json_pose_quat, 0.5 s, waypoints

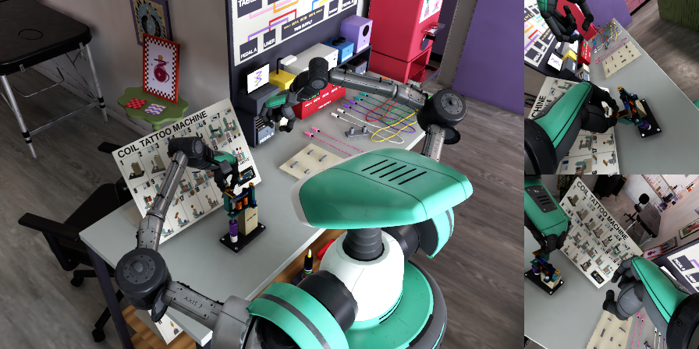R 472 -261 1198, -1 0 -100, 98 18 -1, 7, tips 17 31 106, 18 63 108, 7 44 74, -10 40 66, -22 39 60. L 487 -75 1102, -3 -4 -100, -11 99 -4, 0, tips 9 -36 124, 23 -56 125, 6 -44 72, -9 -40 65, -22 -39 58. Base. Camera -223 566 1950, 51 -56 -65, -74 -67 0
{"right": {"position": [0.472, -0.261, 1.198], "rotation": [0.003, -0.639, -0.769, 0.002], "gripper": 0.007, "thumb": [0.017, 0.031, 0.106], "index": [0.018, 0.063, 0.108], "middle": [0.007, 0.044, 0.074], "ring": [-0.010, 0.040, 0.066], "little": [-0.022, 0.039, 0.060]}, "left": {"position": [0.487, -0.075, 1.102], "rotation": [0.015, 0.055, -0.998, 0.020], "gripper": 0.000, "thumb": [0.009, -0.036, 0.124], "index": [0.023, -0.056, 0.125], "middle": [0.006, -0.044, 0.072], "ring": [-0.009, -0.040, 0.065], "little": [-0.022, -0.039, 0.058]}, "base": [0.000, 0.000, 0.000]}

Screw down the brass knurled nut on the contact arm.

{"right": {"position": [0.472, -0.260, 1.198], "thumb": [0.017, 0.031, 0.107], "ring": [-0.010, 0.041, 0.065]}, "left": {"rotation": [0.015, 0.054, -0.998, 0.020], "gripper": 0.003, "thumb": [0.005, -0.032, 0.124], "index": [0.025, -0.061, 0.125], "ring": [-0.009, -0.040, 0.064], "little": [-0.021, -0.039, 0.058]}}
